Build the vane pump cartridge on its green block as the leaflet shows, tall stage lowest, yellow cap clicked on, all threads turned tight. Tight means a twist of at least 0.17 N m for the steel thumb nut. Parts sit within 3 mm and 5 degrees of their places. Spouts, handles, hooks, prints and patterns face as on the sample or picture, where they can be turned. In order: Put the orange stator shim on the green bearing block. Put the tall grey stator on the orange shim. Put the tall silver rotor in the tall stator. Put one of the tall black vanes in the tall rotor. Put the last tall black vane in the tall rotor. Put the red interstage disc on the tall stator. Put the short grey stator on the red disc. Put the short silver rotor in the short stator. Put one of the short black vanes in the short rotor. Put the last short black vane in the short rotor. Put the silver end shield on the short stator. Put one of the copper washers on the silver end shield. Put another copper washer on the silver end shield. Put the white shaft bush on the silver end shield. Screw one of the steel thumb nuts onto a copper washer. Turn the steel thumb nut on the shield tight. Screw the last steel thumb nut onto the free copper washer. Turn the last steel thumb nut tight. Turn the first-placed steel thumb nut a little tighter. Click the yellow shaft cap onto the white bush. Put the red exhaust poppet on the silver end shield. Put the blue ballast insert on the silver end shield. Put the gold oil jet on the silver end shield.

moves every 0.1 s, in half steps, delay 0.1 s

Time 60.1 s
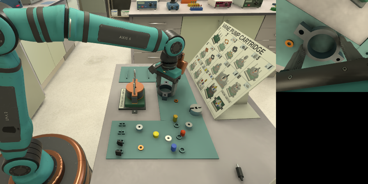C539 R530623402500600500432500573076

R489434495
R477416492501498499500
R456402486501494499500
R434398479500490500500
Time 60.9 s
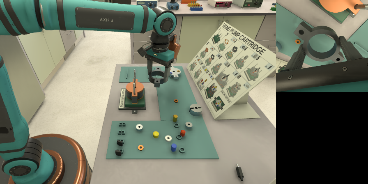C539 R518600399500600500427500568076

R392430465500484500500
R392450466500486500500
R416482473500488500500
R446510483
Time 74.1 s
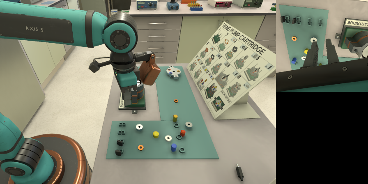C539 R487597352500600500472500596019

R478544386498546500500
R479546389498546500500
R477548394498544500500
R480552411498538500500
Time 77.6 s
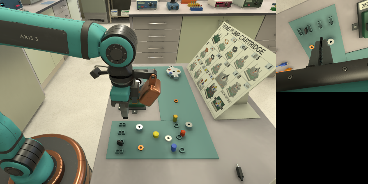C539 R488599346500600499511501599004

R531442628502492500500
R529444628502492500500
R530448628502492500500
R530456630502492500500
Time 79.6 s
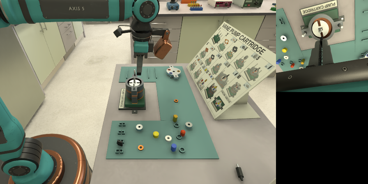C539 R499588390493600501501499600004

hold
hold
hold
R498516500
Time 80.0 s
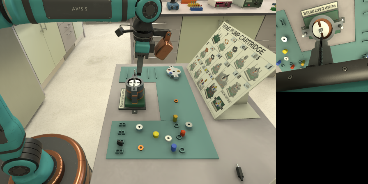C539 R499588390490600501501499600004

R498534500500502500500
R498546498
R498546498
R498536498
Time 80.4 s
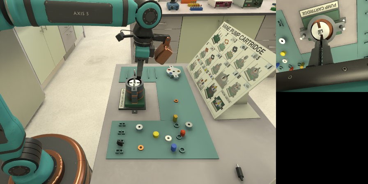C539 R499593390490599501501499600004

R498528498
R498528500
R498530500
R498526500
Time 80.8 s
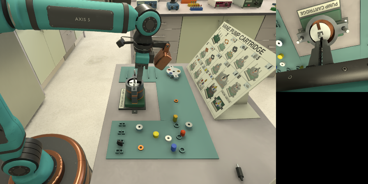C539 R499599390490600501502499600004

R498514498
hold
hold
hold
R498498500500500500510
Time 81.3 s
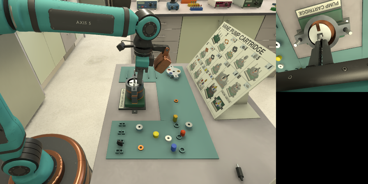C539 R499602390490600501502499600004

hold
hold
hold
R498486498
R498466498
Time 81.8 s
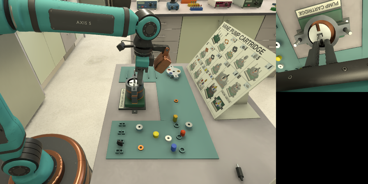C539 R499602390490599501502499600014

R496444488500502498500
R490426470500506498500
R481436438500510496506
R471464405500514496500
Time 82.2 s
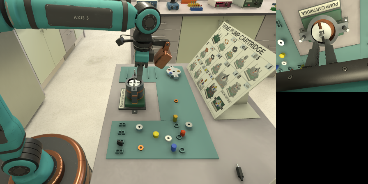C539 R499595389491600501503499600014

R463498379500518494500
R460524368500520494500
R458538365497522494500
R460548366497522494500
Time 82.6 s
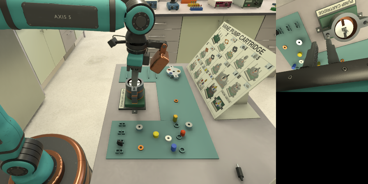C539 R494592372494600502512499599020

R460554368497522494500
R460558369497522494500
R460558372497520495500
R462560373497520495500
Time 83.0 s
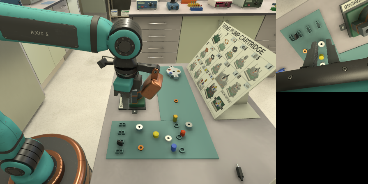C539 R488601350497600502524499597020

R468562395496516495500
R477562427497512497500
R487552462
R494532483
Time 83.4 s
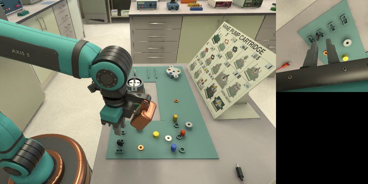C539 R483611333500600502534499594020

R496514495497500499500
hold
hold
hold
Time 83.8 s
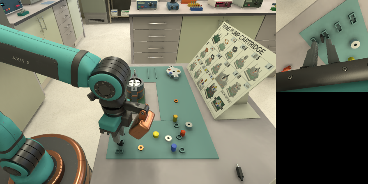C539 R482615330500600500535500594020

hold
hold
R498510501
R498520501
R500528500
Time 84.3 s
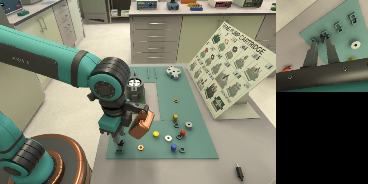C539 R482616330500600500535500594020

R500528500
R498520501
R498510501
hold
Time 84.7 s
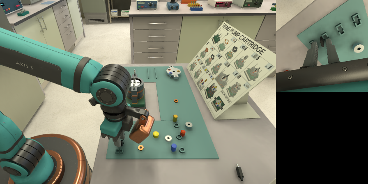C539 R482620330500600500535500594020

hold
R498500501500500500480
hold
R498498501
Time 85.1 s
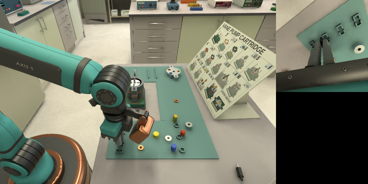C539 R482621330500600500535500594004

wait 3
R498478501
R499458503
R501436519500498500500
R504424539500494500500
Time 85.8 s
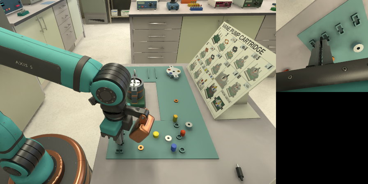C539 R482618331500600500535500594004

R507424572500488500500
R510430600500484500500
R513436620500480500500
R514440627502478499500
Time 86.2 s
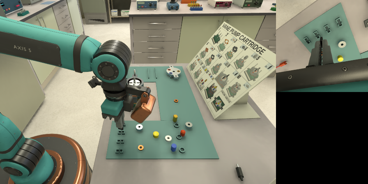C539 R483606340500600500530500596004

R514440631502478499500
R513440631502478500500
R514440632502478500500
R513440630502478500500
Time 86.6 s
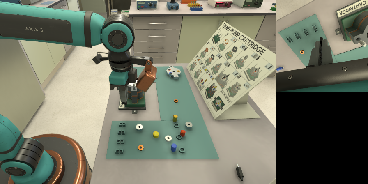C539 R486597361500600499518501598004

R513442629502478500500
R512446623502480500500
R510472597502484500500
R508500566
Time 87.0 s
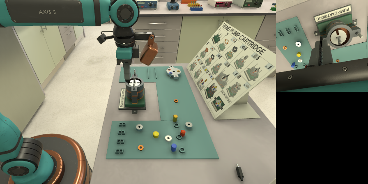C539 R488587382501600500505500600004

R503512534502494502500
hold
hold
R498500500500500500500
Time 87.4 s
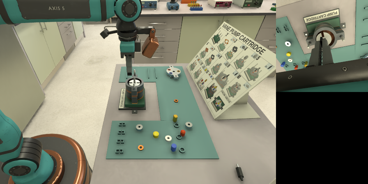C539 R490588390500600500501500600004

hold
R498498500
R498508500
R498526500
R498542500498502500500
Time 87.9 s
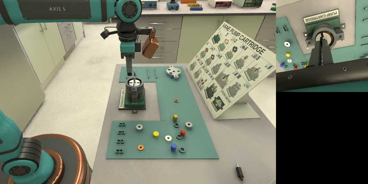C539 R490589390500600500501500600004

R498546500
R496540500
R496532500
R498528500
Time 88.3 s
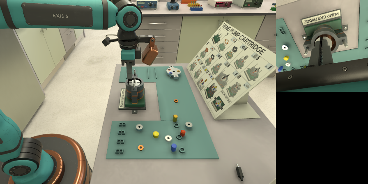C539 R490596391500600499502501600004

R498530500
R498528498
R498520498
hold
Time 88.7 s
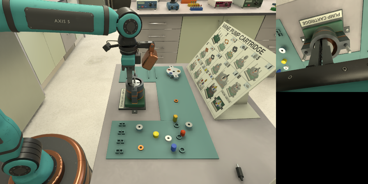C539 R490601391500600499502501600004

hold
R498498500
hold
R498498500500500500510
hold
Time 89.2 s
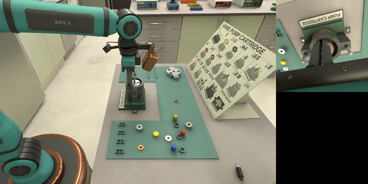C539 R489602391500600499502501600004

R498494498
R498476498
R500454502
R512434514500504500500
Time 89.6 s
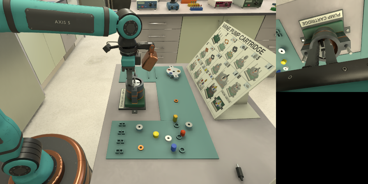C539 R490601390500600499502501600014

R530428530500510500540
R559454555500518500540
R583488575500526500540
R598518590500532500540
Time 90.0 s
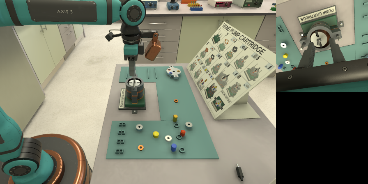C539 R494591395500600499506501600045

R604532596500534500531
R605536598502534498500
R605538597502534498500
R605538598501534498500
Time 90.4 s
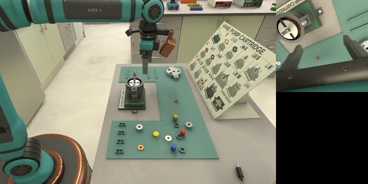C539 R511595410499600499524501597094

R607538597502534499500
R605540599502534499500
R605540597502534499500
R602542596502532499500
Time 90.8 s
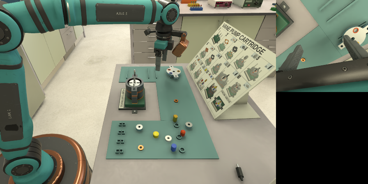C539 R528602426500600500543501591094

R597544589502530499500
R571550565502522499500
R544550538502514499500
R517536517
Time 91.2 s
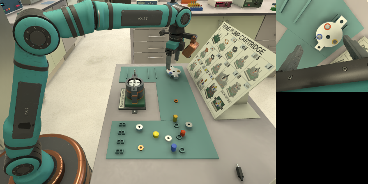C539 R544610441499600500557500582094

hold
R500506500499502498500
hold
R499498498
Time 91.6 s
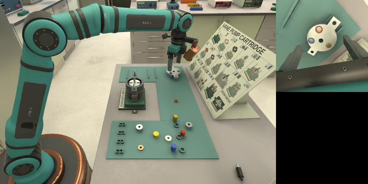C539 R547614443500600500560500580094

hold
R499506498
R499524498
R499540498
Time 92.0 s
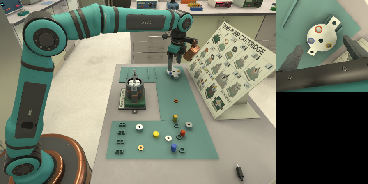C539 R547615443500600500560500580094

R499546498
R498538497
R498524497
hold
